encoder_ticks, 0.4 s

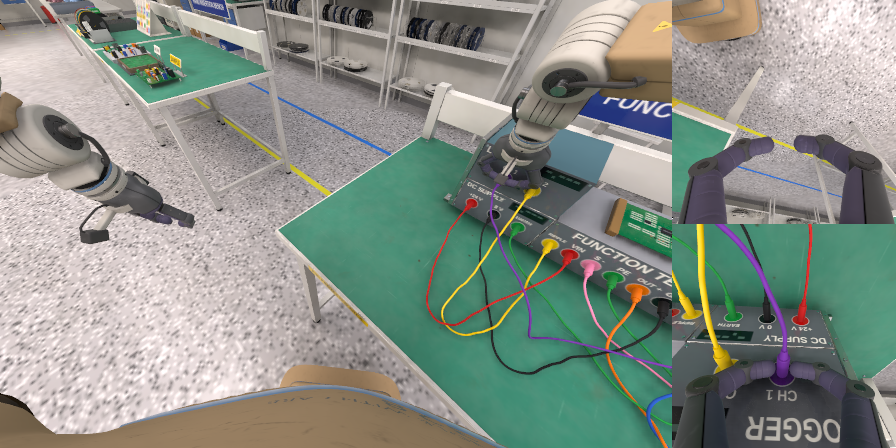R joints 121 19 -130 75 -69 7 92, 558 -337 1002, 34 -28 -90, 63 77 0, 14, tips 0 -17 130, 0 14 130. L joints 133 64 -121 129 -75 4 57, 370 368 986, 29 -3 -96, 10 99 0, 19, tips 0 18 130, 0 -18 131. Torso joints 484. Base. Camera 100 9 1348, 64 6 -77, 10 -99 0
3420,2268,573,2906,1257,2129,3094,14,0,-17,130,0,14,130,3565,2772,669,3511,1194,2089,2694,19,0,18,130,0,-18,131,484,0,0,2048

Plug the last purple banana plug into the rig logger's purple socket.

3476,2279,609,2982,1209,2148,3120,18,0,-18,130,0,17,130,3567,2774,669,3514,1193,2089,2695,19,0,18,130,0,-17,131,484,0,0,2048
